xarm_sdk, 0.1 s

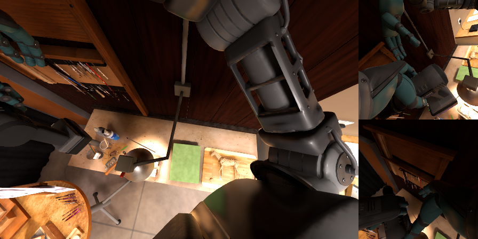R 518 104 673, -2 52 -86, 80 -50 -32, 96, tips 15 -12 123, 21 106 124, 4 106 125, -13 107 122. L 528 188 597, 1 0 -100, -19 98 0, 46, tips 15 -15 125, 21 -77 125, 4 -76 125, -12 -77 122. Base. Camera 202 -36 836, 27 -24 -93, -65 -76 0
right.set_servo_cartesian([518.4, 104.4, 673.2, -159.4, -23.8, 49.2])
right.set_gripper_position(850)
right.move_thumb(15.0, -12.0, 123.1)
right.move_index(21.1, 105.7, 124.2)
right.move_middle(3.9, 106.3, 125.3)
right.move_ring(-12.5, 106.7, 121.6)
left.set_servo_cartesian([528.4, 188.2, 597.1, 179.9, 0.4, -169.3])
left.set_gripper_position(411)
left.move_thumb(15.1, -15.0, 124.5)
left.move_index(20.6, -76.5, 125.3)
left.move_middle(3.7, -76.3, 125.2)
left.move_ring(-12.2, -77.0, 121.7)
base.move(0.0, 0.0, 0.0)

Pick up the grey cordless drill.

right.set_servo_cartesian([518.8, 104.5, 674.1, -159.4, -23.8, 49.3])
right.move_thumb(14.9, -12.0, 123.1)
left.set_servo_cartesian([526.3, 200.4, 636.0, 179.7, 0.2, -175.8])
left.set_gripper_position(275)
left.move_thumb(15.3, -58.1, 109.5)
left.move_index(20.2, -50.8, 118.8)
left.move_middle(4.2, -62.9, 121.3)
left.move_ring(-12.3, -71.1, 120.8)
